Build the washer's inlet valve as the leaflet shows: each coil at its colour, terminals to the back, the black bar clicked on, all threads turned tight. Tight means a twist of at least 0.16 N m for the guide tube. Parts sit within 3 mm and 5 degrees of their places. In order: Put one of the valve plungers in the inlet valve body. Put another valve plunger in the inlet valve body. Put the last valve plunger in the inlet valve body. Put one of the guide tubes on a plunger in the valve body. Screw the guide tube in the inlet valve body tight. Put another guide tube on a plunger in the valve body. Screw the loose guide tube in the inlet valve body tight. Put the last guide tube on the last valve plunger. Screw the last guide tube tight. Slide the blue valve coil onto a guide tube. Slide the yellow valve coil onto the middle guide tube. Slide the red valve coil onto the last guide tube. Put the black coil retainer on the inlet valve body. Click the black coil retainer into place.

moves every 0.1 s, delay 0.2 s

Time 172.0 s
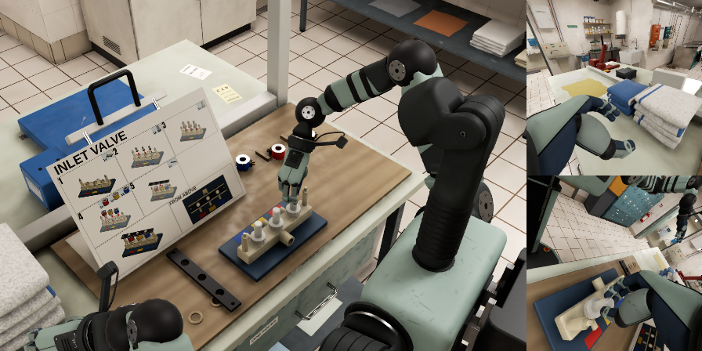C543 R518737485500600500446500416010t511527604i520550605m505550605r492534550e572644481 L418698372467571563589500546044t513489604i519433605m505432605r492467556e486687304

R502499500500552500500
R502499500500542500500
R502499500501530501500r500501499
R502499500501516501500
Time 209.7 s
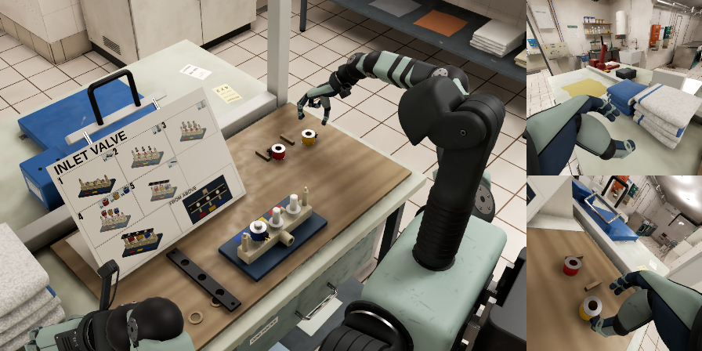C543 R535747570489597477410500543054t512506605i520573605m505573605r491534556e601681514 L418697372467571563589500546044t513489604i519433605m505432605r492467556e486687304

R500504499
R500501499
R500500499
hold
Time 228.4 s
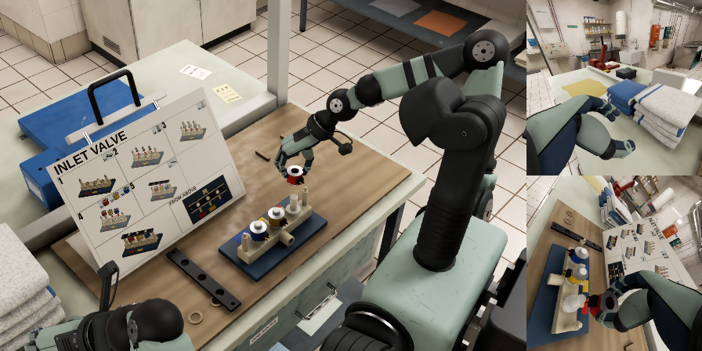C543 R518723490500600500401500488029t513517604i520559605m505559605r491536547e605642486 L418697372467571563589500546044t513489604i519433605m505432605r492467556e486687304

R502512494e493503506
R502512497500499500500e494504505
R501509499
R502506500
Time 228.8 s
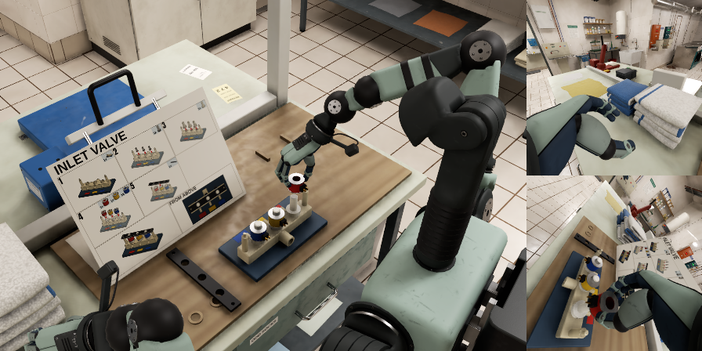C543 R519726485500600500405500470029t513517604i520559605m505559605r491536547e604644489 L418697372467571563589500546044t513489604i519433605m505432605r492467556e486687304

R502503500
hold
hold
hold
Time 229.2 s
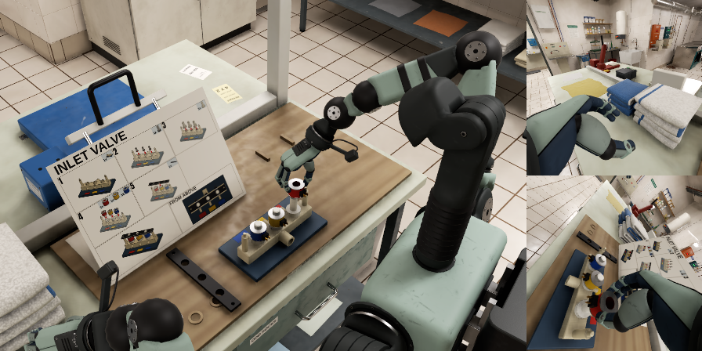C543 R519729485500600500405500470029t513517604i520559605m505559605r491536547e603645490 L418697372467571563589500546044t513489604i519433605m505432605r492467556e486687304

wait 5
R499503499500499500500
R498507498501499499500
R499510498
R500512499
R501513500
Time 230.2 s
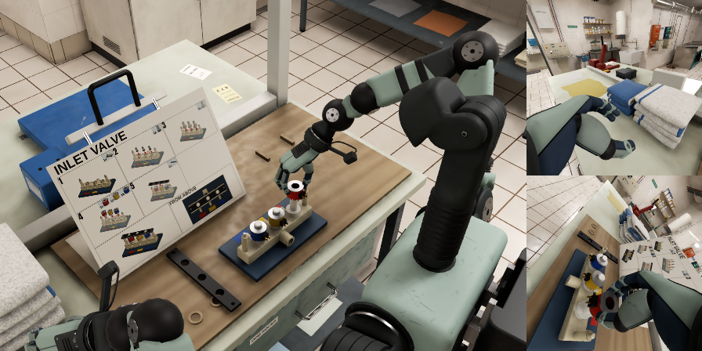C543 R518731485501600501405501469029t513517604i520559605m505559605r491536547e601645491 L418697372467571563589500546044t513489604i519433605m505432605r492467556e486687304

R502513500
R502513500
R501512500
R501510500
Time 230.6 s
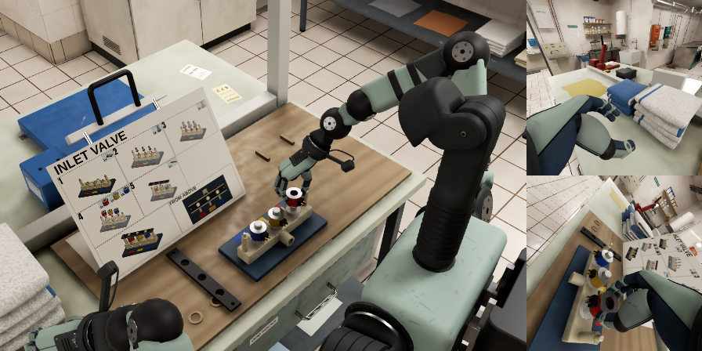C543 R518736485501600501405501469029t513517604i520559605m505559605r491536547e598647492 L418698372467571563589500546044t513489604i519433605m505432605r492467556e486687304

R501506500
R502503500
R502501500
hold
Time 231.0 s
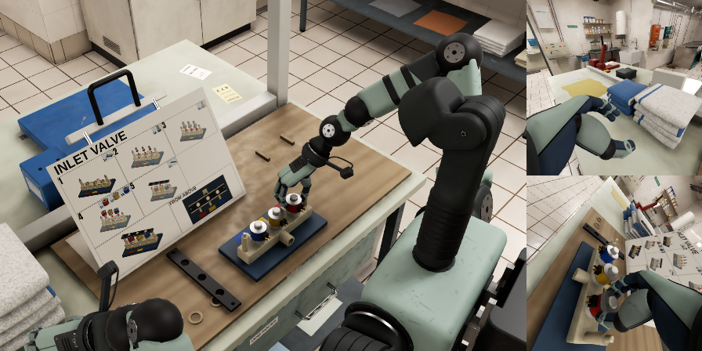C543 R517740485501600501405501469029t513517604i520559605m505559605r491536547e596648494 L418698372467571563589500546044t513489604i519433605m505432605r492467556e486687304

R501500500
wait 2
Rt501511498i499494499m500495498
Rt500504500i500498500m500498500
Rt500499500i500501500m500501500
hold
Ri500501500m500501500
Rt500499500i500501500m500501500
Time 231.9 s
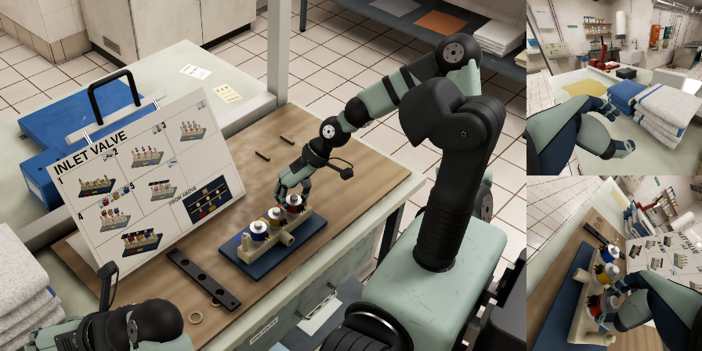C543 R518741485501600501405501469033t513515605i520560606m505560605r491536547e596648494 L418698372467571563589500546044t513489604i519433605m505432605r492467556e486687304

Rt500497500i500503500m500503500
Rt500493500i500507500m500508500r500499502
Ri500508500m500508500r500498505
Rt500497500r500498505
Rr500499505
Rr500500504
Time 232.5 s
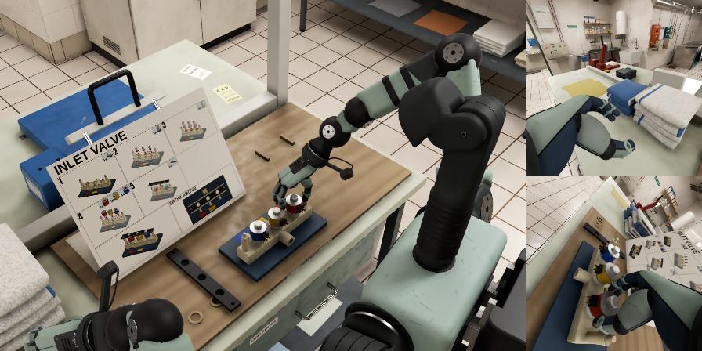C543 R518741485501600501405501469046t513509605i520567606m505568606r491534550e596648494 L418698372467571563589500546044t513489604i519433605m505432605r492467556e486687304

R501497500
R501487500
R500477498t500502500i500499500m500499500
R493474494500498500500t500505500i499498500m500497500
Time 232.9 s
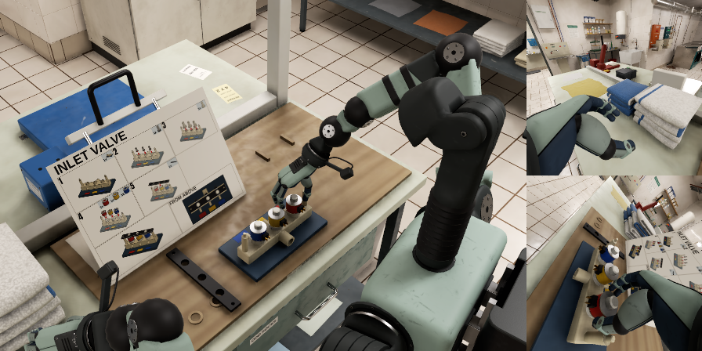C543 R517739485501600501405501469047t513509605i520569606m505569605r491534555e597648493 L418698372467571563589500546044t513489604i519433605m505432605r492467556e486687304

R484478488500495500500t500501500i500499500m500499500
R469485480500492500500
R456492472499490500500t500499500
R450498467499488500500
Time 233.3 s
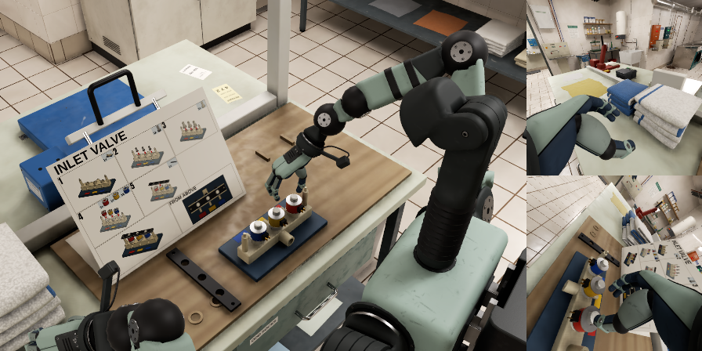C543 R512730481501600501407501464043t513512605i520568606m505567606r491534555e596645490 L419697372467571563589500546044t513489604i519433605m505432605r492467556e486687304

R449503466500488501500
R450509466500488501500
R452515467499488501500
R453522469499488501500
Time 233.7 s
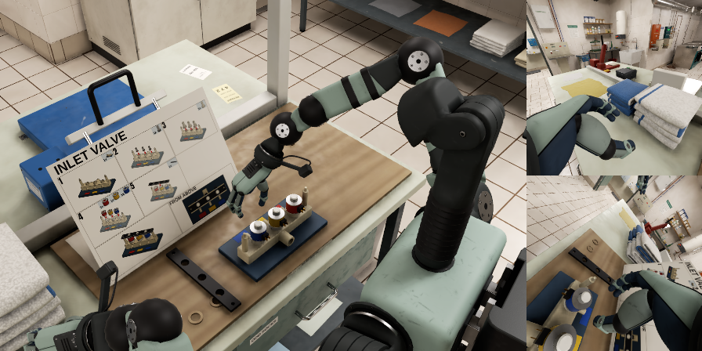C543 R487731465501600501415502447044t513511605i520568606m505568606r491534555e569647484 L418698372467571563589500546044t513489604i519433605m505432605r492467556e486687304

R455527471500489501500
R460527474500490501500
R467524478499492501500
R479524486500495501500
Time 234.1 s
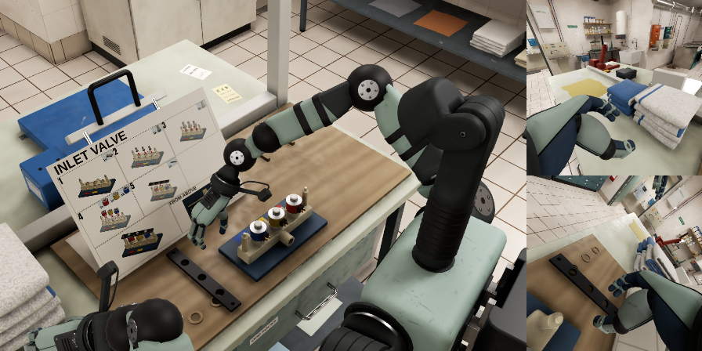C543 R467742452501600500426501433044t513511605i520568606m505568606r491534555e547660477 L418698372467571563589500546044t513489604i519433605m505432605r492467556e486687304

R490524493
R498518498
R501511500
R502506501
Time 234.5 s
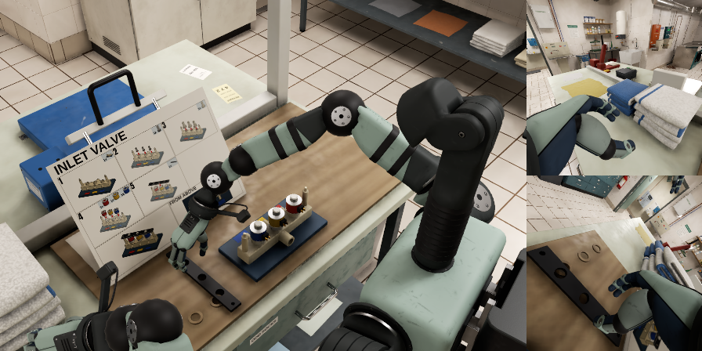C543 R460752448501600500429501430044t513511605i520568606m505568606r491534555e539669474 L418698372467571563589500546044t513489604i519433605m505432605r492467556e486687304

hold
hold
hold
R503506500499499501500
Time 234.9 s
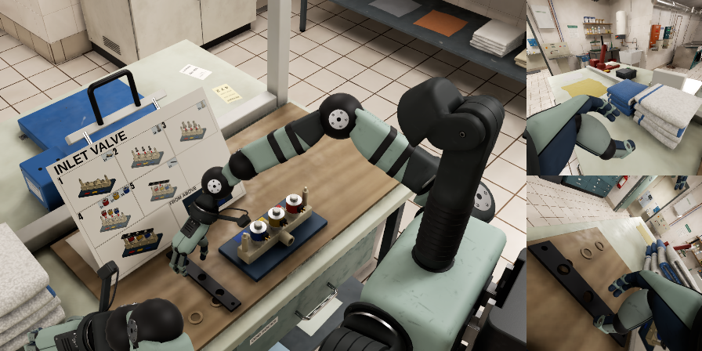C543 R460754448500600500429501430044t513511605i520568606m505568606r491534555e539670475 L418697372467571563589500546044t513489604i519433605m505432605r492467556e486687304

R505512501
R504513501499499501500
R503511500499500501500
R502508500
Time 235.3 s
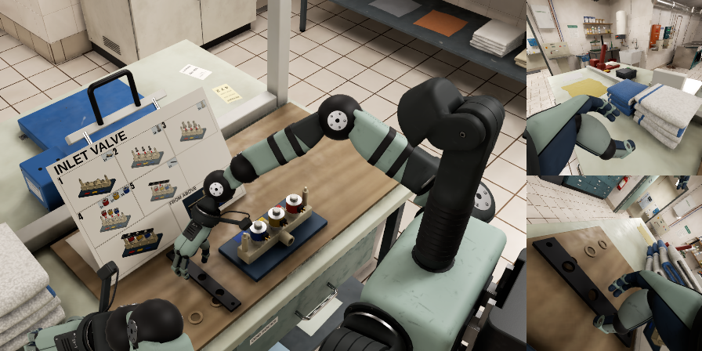C543 R461758448499600499430499429044t513511605i520568606m505568606r491534555e538673476 L418698372467571563589500546044t513489604i519433605m505432605r492467556e486687304

R502505500
R501503500
hold
hold
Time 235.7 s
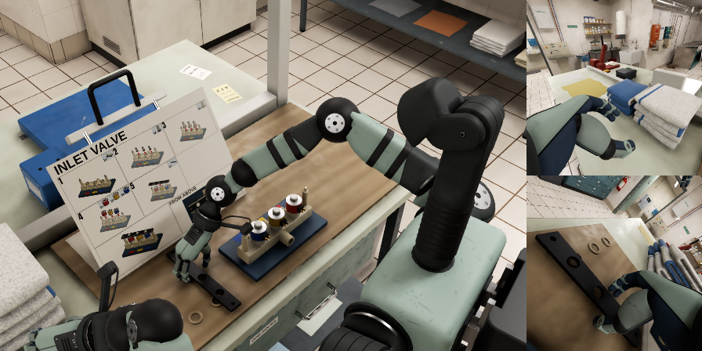C543 R461760448499600499429498429044t513511605i520568606m505568606r491534555e538674476 L418698372467571563589500546044t513489604i519433605m505432605r492467556e486687304

hold
Rt500504500i500496500m500496500
Rt500505500i500495500m500495500
Ri500495500m500495500
Ri500494500m500494500
Rt500505500i500494500m500494500
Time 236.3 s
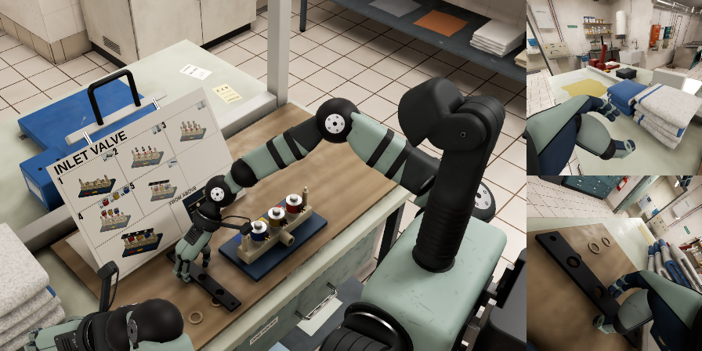C543 R461760448499600499429499429040t513511605i520564606m505564606r491534555e537674476 L418697372467571563589500546044t513489604i519433605m505432605r492467556e486687304

Ri500494500m500494500
Rt500506500i500493500m500494500
Ri500493500m500494500
Rt500507500i500493500m500494500
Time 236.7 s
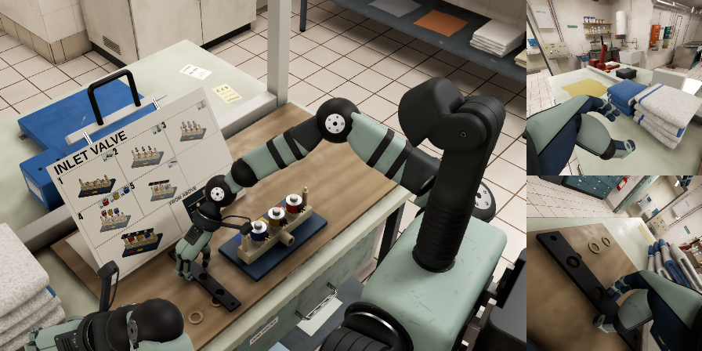C543 R461760448499600499429499429033t513511605i520557606m505557606r491534555e537674476 L418697372467571563589500546044t513489604i519433605m505432605r492467556e486687304

Ri499497499m500494499
Rt499503499i499499499m500494499
Rt500509499i499495499m500498499
Rt500516497i499492498m500496498r500500498
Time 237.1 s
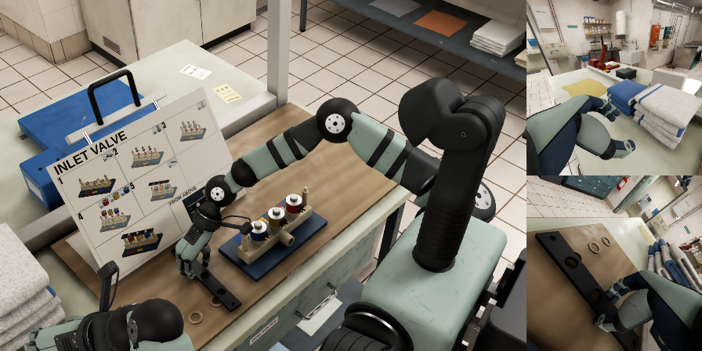C543 R461760448499600499429499429027t513512605i520552606m505551606r491534555e537674476 L418697372467571563589500546044t513489604i519433605m505432605r492467556e486687304

Rt501523496i499490497m499494497
Rt501524495m499493497r500500498
Ri498490497r500500498
Rr500500498
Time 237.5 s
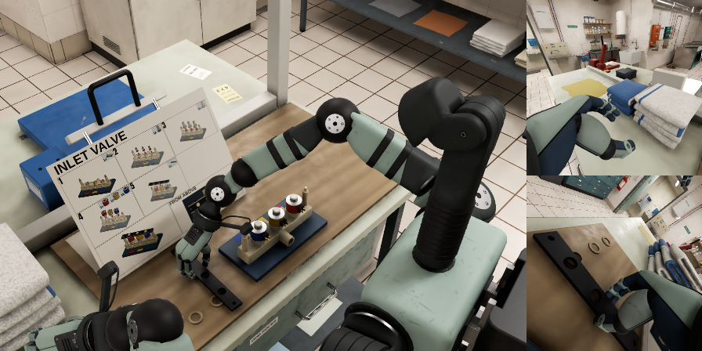C543 R462760448499600499429499429025t513512605i520550606m505550605r491534553e537674476 L418697372467571563589500546044t513489604i519433605m505432605r492467556e486687304

Rt501522496r500500498
Rr500500498
R501494499
R502482500r500501498
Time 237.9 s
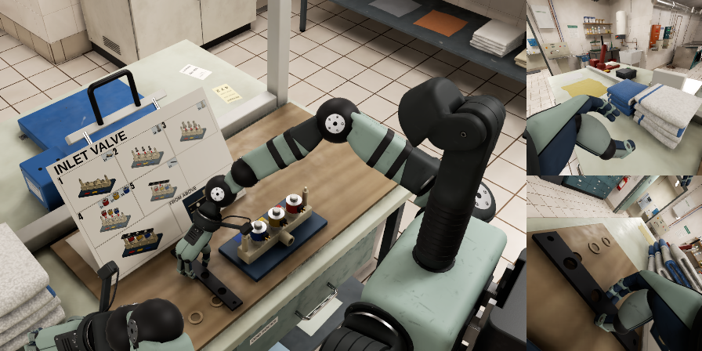C543 R461760448499600499429499429025t513513605i520550606m505550605r491534551e537674476 L418697372467571563589500546044t513489604i519433605m505432605r492467556e486687304

R504469502500501501500e511483504
R509460504500503501500
R516459508500511500500t502521495m500492496r500501498
R523464513500521499500
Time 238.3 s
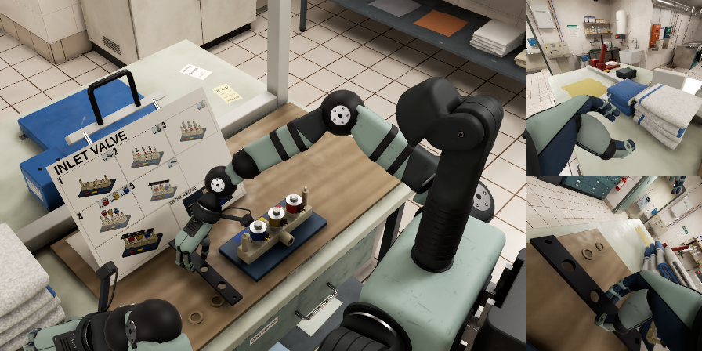C543 R462751449499600499429498430025t512513605i520551606m505551606r491535549e540670477 L418698372468571563589500546044t513489604i519433605m505432605r492467556e486687304

R530468518500528499500
R534469521500530500500
R536471522501531500500
R536474522501532499500
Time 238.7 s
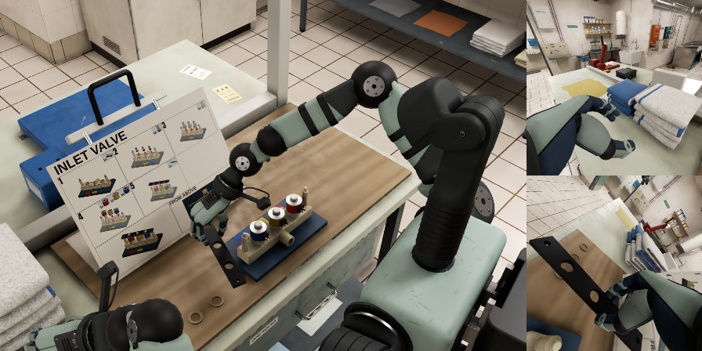C543 R472736455499600500410499457024t512514605i520551606m505551605r491536547e553654478 L418697372467571563589500546044t513489604i519433605m505432605r492467556e486687304

R535479521501532499500
R535484521500532499500
R535489522500532499500
R535494522500532499500
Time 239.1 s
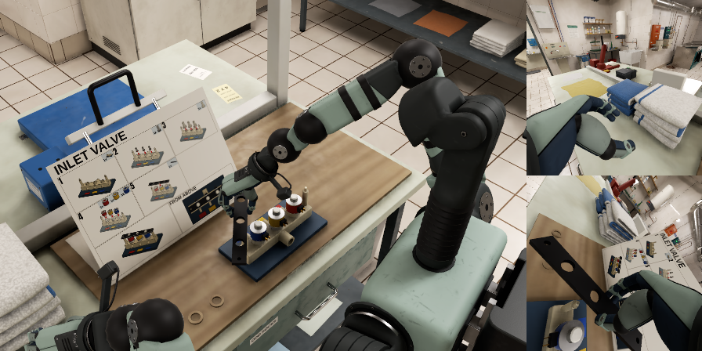C543 R489725466500600501401500510024t512514604i520551606m505551605r491536547e574639474 L418697372467571563589500546044t513489604i519433605m505432605r492467556e486687304

R534497521500530499500
R532498520500528499500t503521496e510495494
R527500517500525499500e505500504
R520502512500520499500e499503507
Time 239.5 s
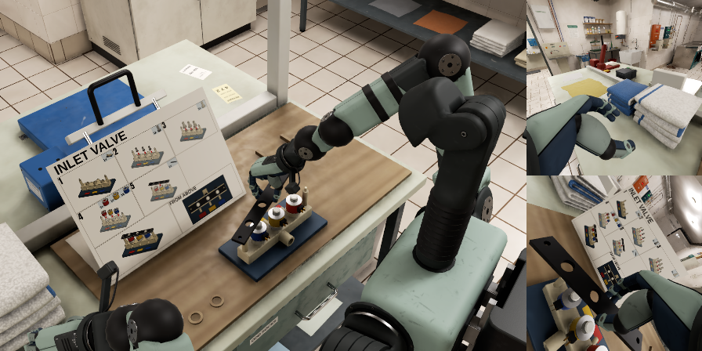C543 R504723475501600501415501553024t512514605i520551606m505551605r491536547e581634469 L418697372467571563589500546044t513489604i519433605m505432605r492467556e486687304

R514506508500513499500e494504506
R510511505500507499500e492504505
R506514503e491504503
R503512501e491504502
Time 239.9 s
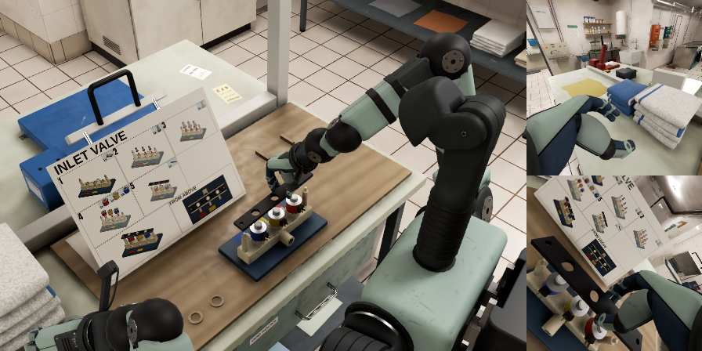C543 R510725479502600501428501570025t513513605i520551606m505551605r491536547e581635471 L418697372467571563589500546044t513489604i519433605m505432605r492467556e486686304

R502508500
R501504500
R501502500
hold
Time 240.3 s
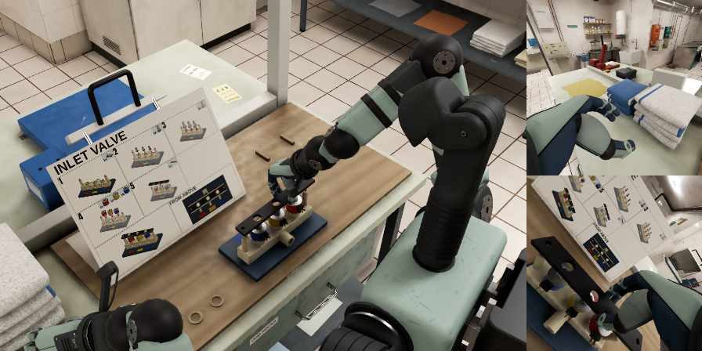C543 R511730479503600501429502570025t513513605i520551606m505551605r491536547e578637472 L418698372467571563589500546044t513489604i519433605m505432605r492467556e486687304

hold
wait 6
R502504502499499503500
R503508504497498506500
R504509503496498506500
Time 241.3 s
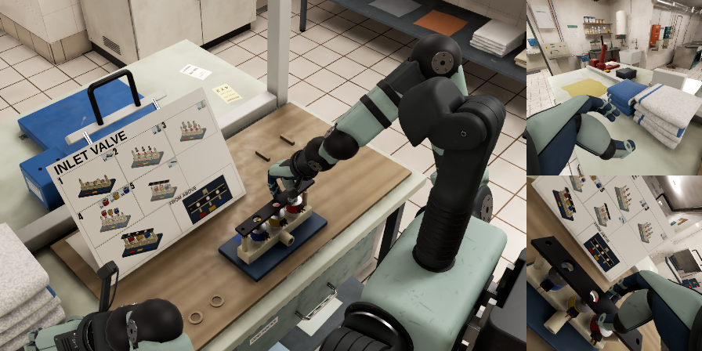C543 R510731479502600501429501570025t513513605i520551606m505551605r491536547e578637473 L418698372467571563589500546044t513489604i519433605m505432605r492467556e486687304

R503508502498498504500
R502508501499499502500
R501507500
R501505500
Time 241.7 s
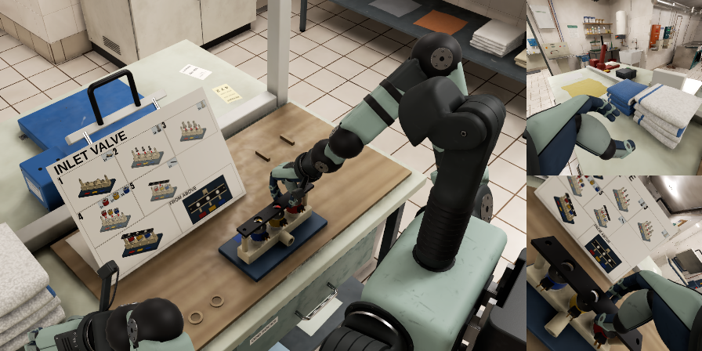C543 R511734480496600497427499568025t513513605i520551606m505551605r491536547e579639478 L418697372467571563589500546044t513489604i519433605m505432605r492467556e486687304

R501503500
R502501501
hold
hold
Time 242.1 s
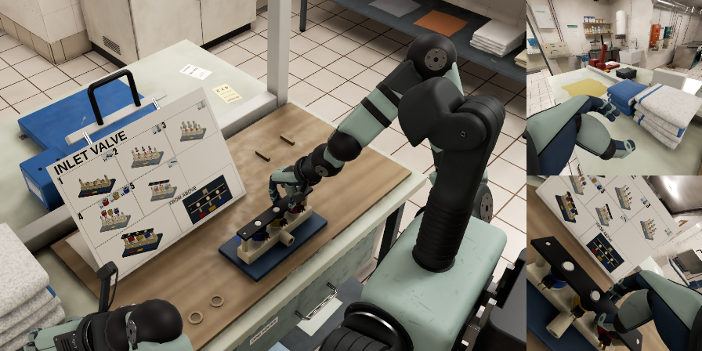C543 R511737480495600496427499568025t513513605i520551606m505551605r491536547e578640479 L418698372467571563589500546044t513489604i519433605m505432605r492467556e486687304

hold
Rt501511498i499494498m500496498
Rt501500500i500499500m500499500
Rt500499500i500501500m500501500
hold
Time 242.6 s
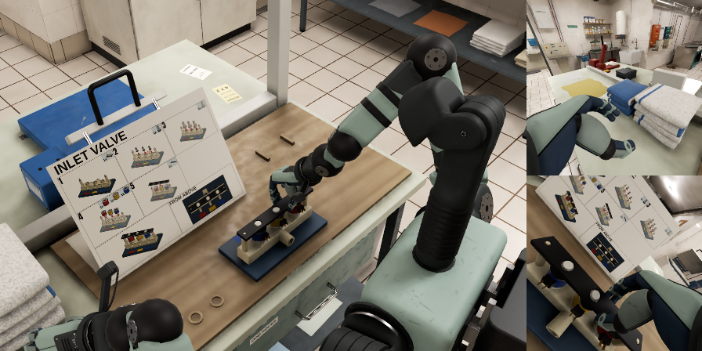C543 R511737480495600496427499568026t513512605i520551606m505551605r491536547e578640479 L418698372467571563589500546044t513489604i519433605m505432605r492467556e486687304

Rt500500499i500501500m500501500
Rt500499500i500501500m500501500
Rt500496500i499505500m500505500
Rt500495500i499510499m500512500r500499504
Rt500498500i500511499r500498505
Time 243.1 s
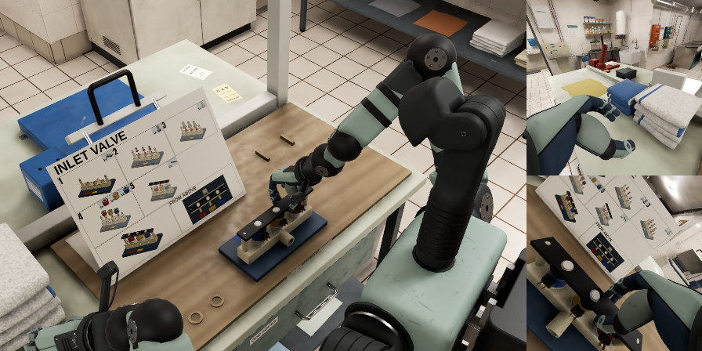C543 R511737480495600496427499568029t513511604i520553607m505553606r491536547e578640479 L418698372467571563589500546044t513489604i519433605m505432605r492467556e486687304

Rt500501500r500498506
Rt500503500r500499504
Rt500504500i500501500r500500503
R503497499501500499500t500504500
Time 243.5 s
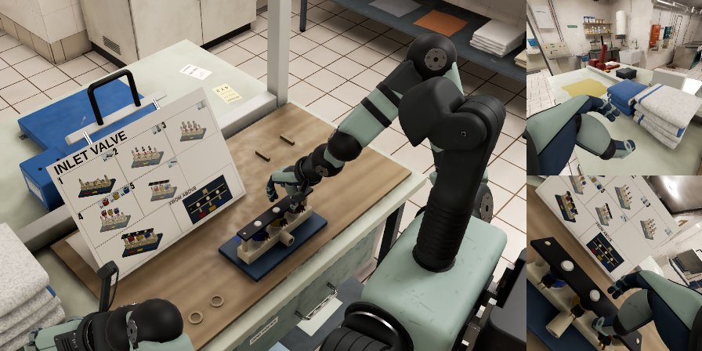C543 R511737480495600496427499568043t513508604i520564606m505564606r491534553e578640479 L418698372467571563589500546044t513489604i519433605m505432605r492467556e486687304

R505494498502500498500t500504500
R505492498503500497500
R504493498502500497500
R503495498501500498500
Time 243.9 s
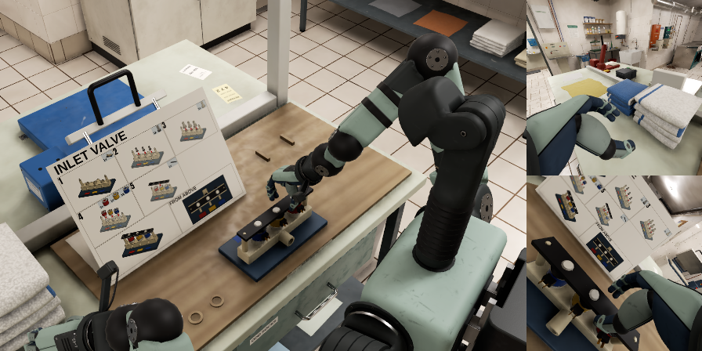C543 R511736480497600498427499568040t513512604i520565606m505565606r491534555e578639477 L418698372467571563589500546044t513489604i519433605m505432605r492467556e486687304

hold
R502499501
R502500501t500501500i500498500m500498500
Rt500505500i500495500m500494500
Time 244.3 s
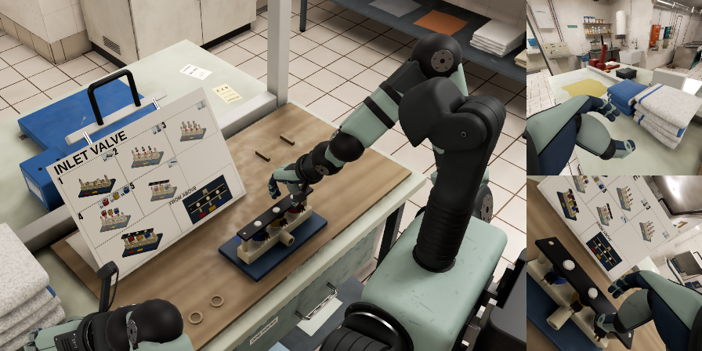C543 R512734479500600500427500568038t513514604i520565606m505565606r491534555e579638475 L418698372467571563589500546044t513489604i519433605m505432605r492467556e486687304

Ri500495500
Rt500505500i500494500m500494500
Rt500504500i500494500m500494500
Rt500504500i500494500m500494500
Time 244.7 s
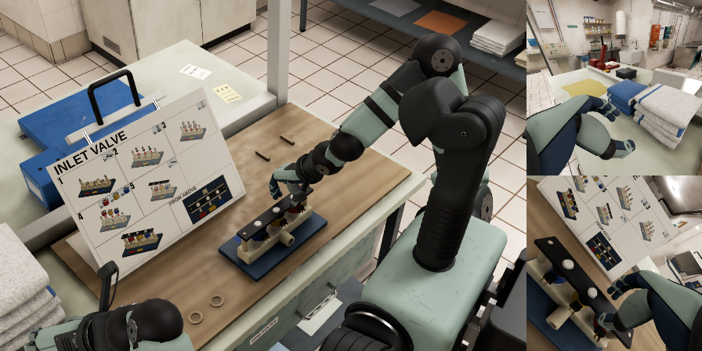C543 R512734479500600500427500568029t513517605i520560606m505559606r491534555e579638475 L418698372467571563589500546044t513489604i519433605m505432605r492467556e486687304

Rt500504500i500494500m500494500
Rt499504500i500494500m500494500
Rt499505500i500494500m500494500
Rt500505500i500494500m500494500
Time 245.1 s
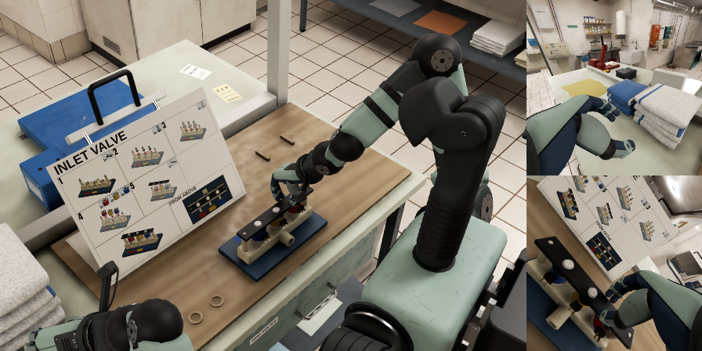C543 R512734479500600500427500568019t513521605i520554606m505553606r491534555e579638475 L418698372467571563589500546044t513489604i519433605m505432605r492467556e486687304

Rt500505500i500494500m500494500
Rt500505500i500493500m500494500
Rt500505500m500496499
Rt500505500
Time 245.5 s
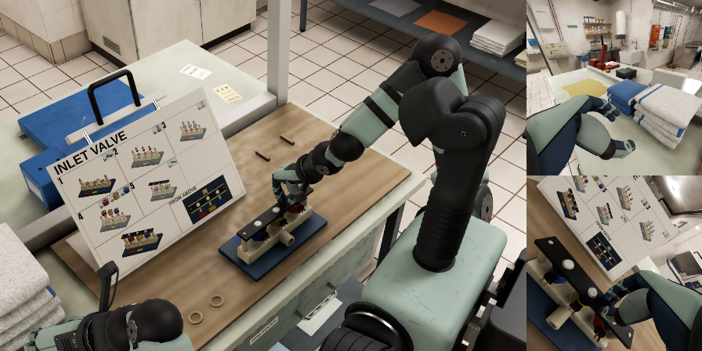C543 R512734479500600500427500568005t513528605i520546606m505545606r491534555e579638475 L418698372467571563589500546044t513489604i519433605m505432605r492467556e486687304

R501500500t500505500
R501503500t500505500
R501507500t500504498i499498499m500498499
R502508500t501508496i499496498m499496498r500500498
